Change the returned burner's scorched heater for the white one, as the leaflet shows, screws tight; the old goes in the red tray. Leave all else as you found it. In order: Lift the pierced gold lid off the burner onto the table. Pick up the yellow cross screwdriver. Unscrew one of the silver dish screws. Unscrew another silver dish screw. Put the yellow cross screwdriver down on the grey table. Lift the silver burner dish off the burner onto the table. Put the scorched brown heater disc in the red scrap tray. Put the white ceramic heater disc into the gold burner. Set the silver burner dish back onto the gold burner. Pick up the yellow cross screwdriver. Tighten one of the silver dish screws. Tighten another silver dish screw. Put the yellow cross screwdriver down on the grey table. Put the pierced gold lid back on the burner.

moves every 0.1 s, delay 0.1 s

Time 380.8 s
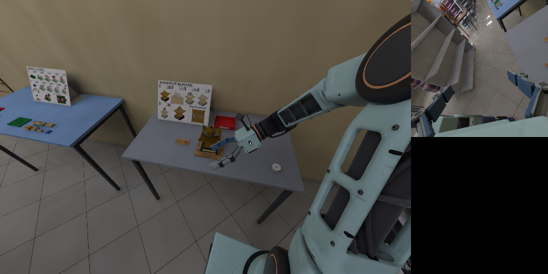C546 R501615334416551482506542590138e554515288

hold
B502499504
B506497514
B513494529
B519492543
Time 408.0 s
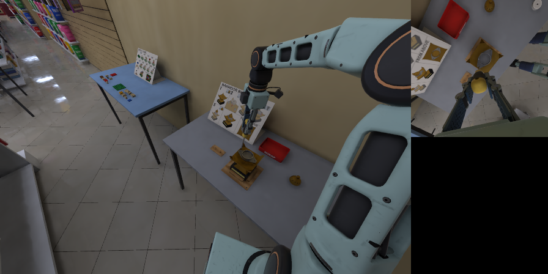C546 R541609372500600500490500400031e555516289

R499500501500559500500
R499500501500559500500
R499500501500560499500
R500500501500559499500
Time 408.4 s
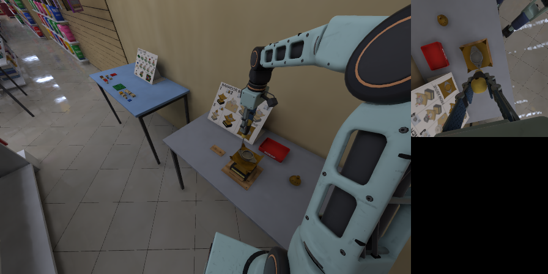C546 R541609373500600500411500454031e550515289

R501500501500559500500
R501500501500559500500
R501500501500559499500
R500500501500559499500
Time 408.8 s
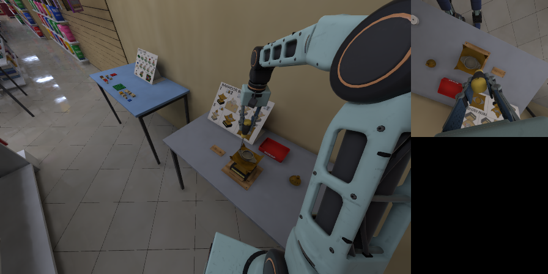C546 R541609374500600500404500530031e545514290

R500500500500559500500
R501500500501559500500
R501500500501560499500e494499500
R501500499500560499500
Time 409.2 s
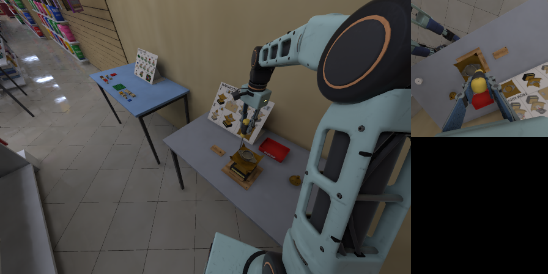C546 R541609374500600500463500593031e541514290

R501501499500559500500
R500501499500559500500
R500500499500560499500
R500500499500555499500
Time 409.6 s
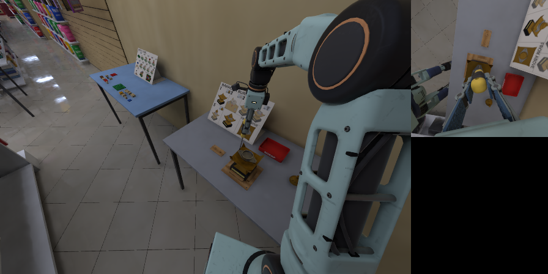C546 R542609373500600500549500587031e538514290

R500504499500534500500
R501508500500509500500
R500506501500477500500
R500503501500452500500
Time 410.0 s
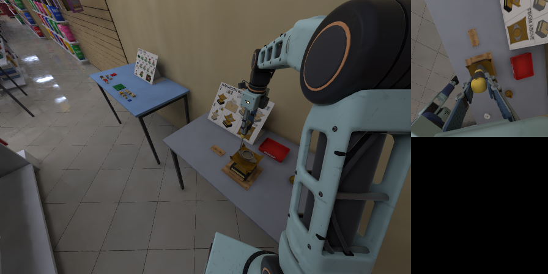C546 R542611373500600499554500584031e537514291

R500503501500442501500
R500503501500439501500
R499503501500439501500
R499503501500438501500
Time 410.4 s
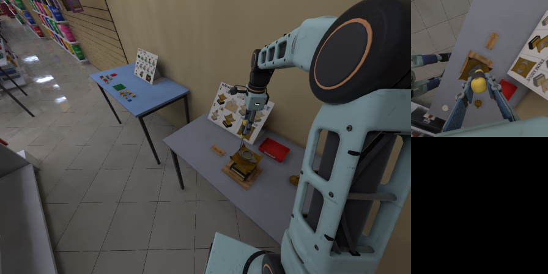C546 R542611374500600500469500595031e541514290

R499503500499438501500
R499503500499438501500
R498503499499439500500
R499503498499439500500
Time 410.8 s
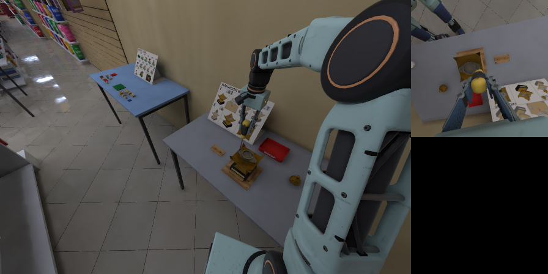C546 R541611374500600501411500545031e545514290

R499503498499439500500
R500503498498439501500
R500503498498439500500e516504502
R501503497499438500500
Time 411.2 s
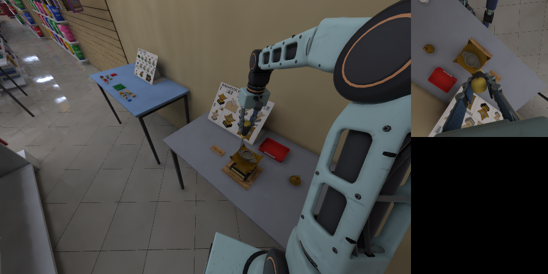C546 R541611374500600501409500458031e550515290

R502503497499439500500
R501502498499439500500
R501501499499439500500
R501500499499439500500
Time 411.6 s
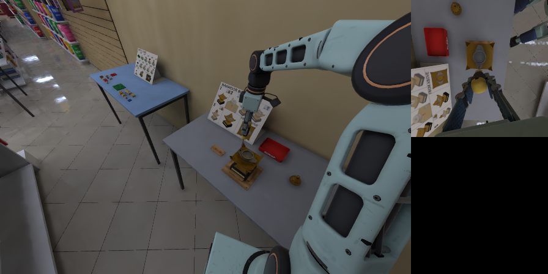C546 R541611373500600500477500403031e555516290

R502500499499440500500
R502500499500440500500
R503500500500440500500
R502500501500444500500
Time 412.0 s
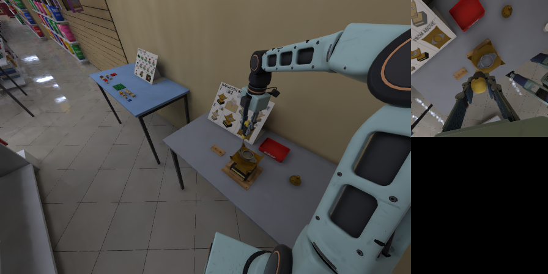C546 R542611372500600500562500421031e561518290

R502500501500465500500
R501500500501488500500
hold
hold
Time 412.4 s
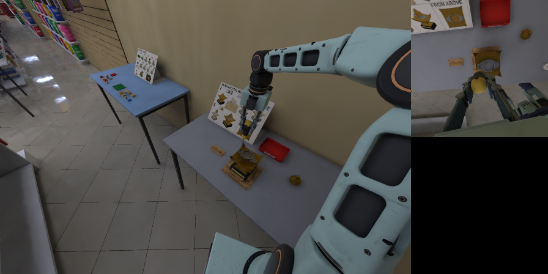C546 R542611372499600500583500444031e564519291

R500495501500503499500
R500492501500509499500
R498494500500529499500
R497500499500548500500
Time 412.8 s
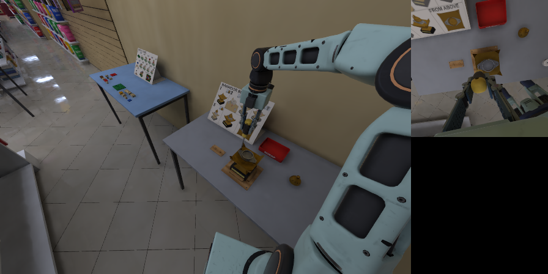C546 R542609372500600499563500422031e562518290

R498501500501558500500
R499500501500560499500
R499500501500559499500
R499500502500559499500
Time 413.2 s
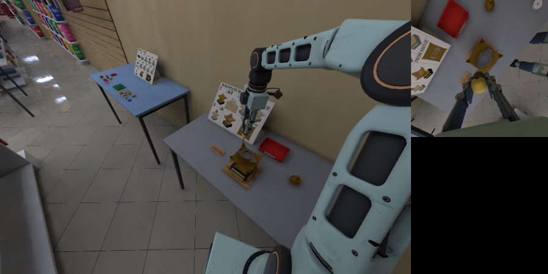C546 R541610373500600500490500400031e555516290

R499500501500559500500
R499500501500560500500
R500500502500559500500e492499501
R501500502500559499500
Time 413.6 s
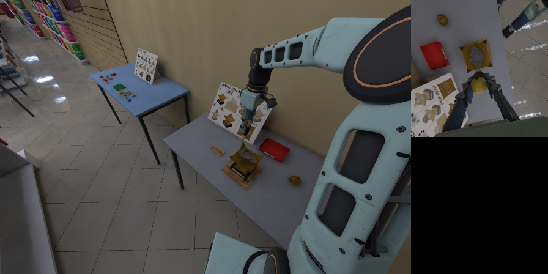C546 R541610373500600500417500444031e550515290

R501500501500559499500
R501500500500559499500
R501500500500560500500
R501500500501560500500
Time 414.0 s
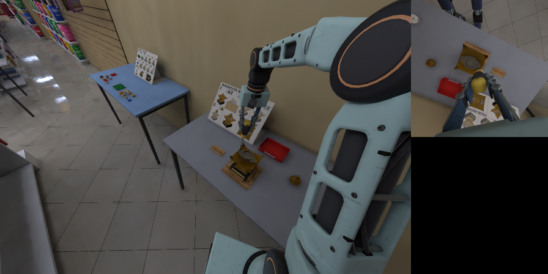C546 R541610374500600499405500530031e546515290

R502500500501559499500
R501500500500559499500
R501500500500560500500
R501500499500560499500
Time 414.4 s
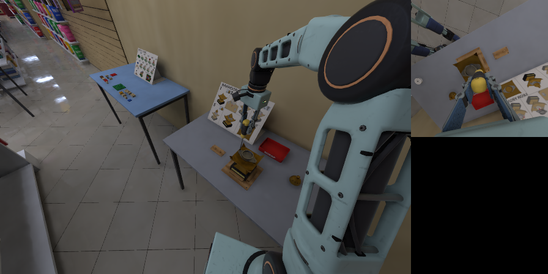C546 R542610374500600500473500596031e542514290

R501500498500559499500
R501500498500559499500
R500500499500559500500
R500500499501555500500e495499499
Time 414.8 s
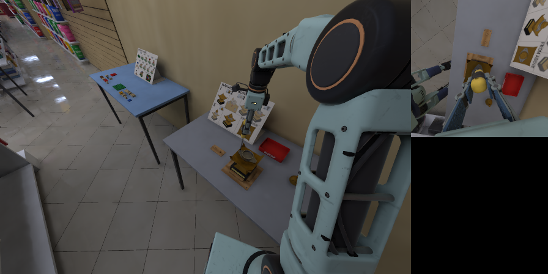C546 R542610373500600499549501587031e537514290

R500504499500535499500
R500507499500509500500
R500506500500477500500
R500504501500452501500
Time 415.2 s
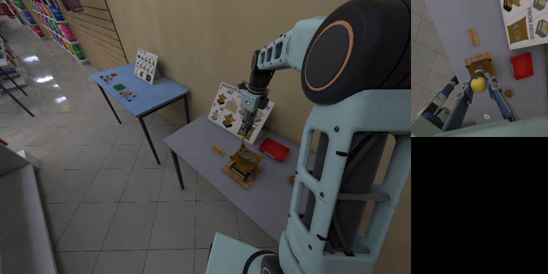C546 R542611373500600500554500584031e537514290

R500504502500441501500
R500504502500439501500
R499504502500440501500
R499504502500439501500
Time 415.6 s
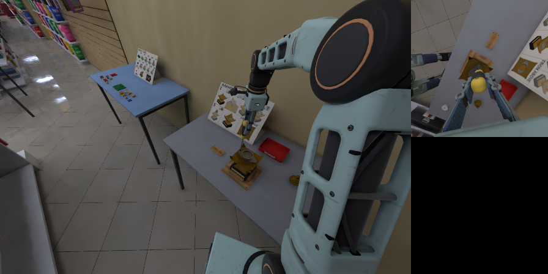C546 R542611374500600499469501595031e541514291

R499504502500438501500
R499504501500439501500
R498504501500439501500
R498504501500439501500
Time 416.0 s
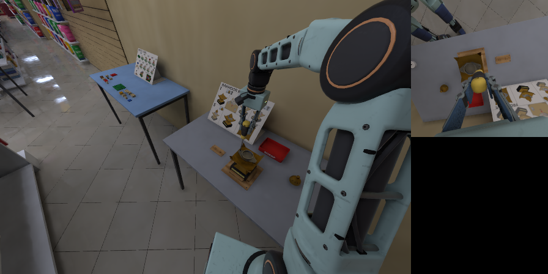C546 R541611374501600499406501535031e545515291

R498504501500438501500
R499504500500439502500
R499504500500439502500e516502498
R499504499500438502500
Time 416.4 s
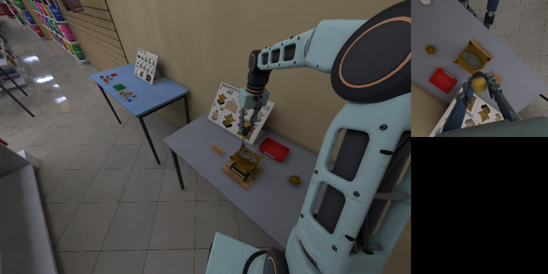C546 R541611374501600499409501459031e550516291

R499504499500438502500
R499504499500439502500
R499504499500439501500
R500504499500439501500
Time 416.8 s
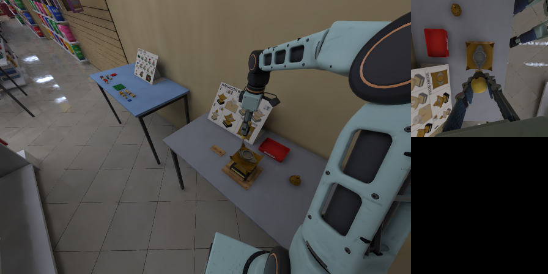C546 R541611373501600500476500403031e555516291

R501504499500439502500
R502504499500438502500
R501504499500438501500
R501503500500444501500
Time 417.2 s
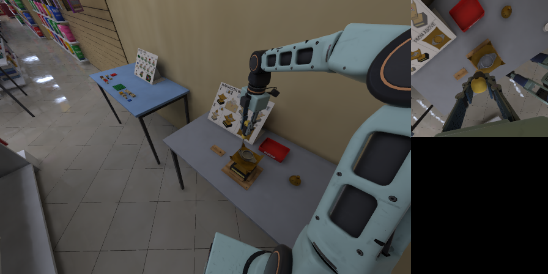C546 R541611372501600500569500428031e561518291

R501503500499464501500
hold
R500503500500497500500
hold
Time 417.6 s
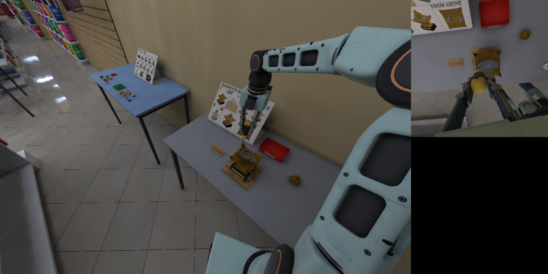C546 R542611372500600500583500444031e564519291

hold
R500499500500502501500
R500495500500509500500e501499498
R499494500500528500500
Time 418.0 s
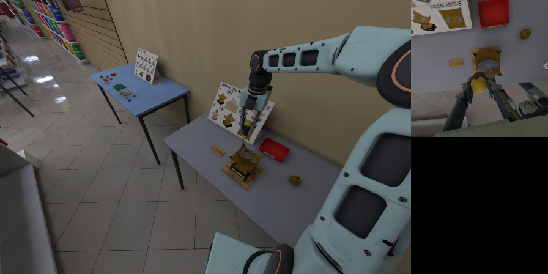C546 R542611372500600500579500439031e564519290

R500496501500548500500
R499498501500557500500
R499499501500559499500
R499500501500559499500
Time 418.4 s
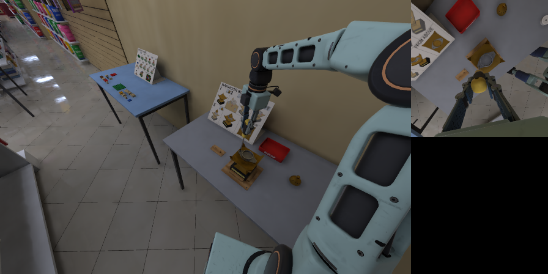C546 R541610373500600500513500401031e558517290

R499500501500560500500
R499500501500559500500
R500500501500559499500
R500500501500560499500
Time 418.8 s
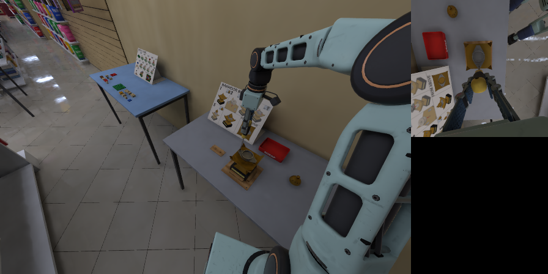C546 R541610373500600500431500428031e552515290

R500500501500559499500
R500500501500559500500
R501500501500559500500
R501500500500560499500
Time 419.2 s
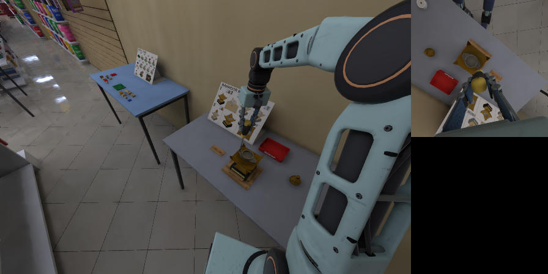C546 R541610374500600499402500519031e547515290

R501500500500560499500
R501500500501559499500
R501500500501559499500
R501500500500559500500e495500500
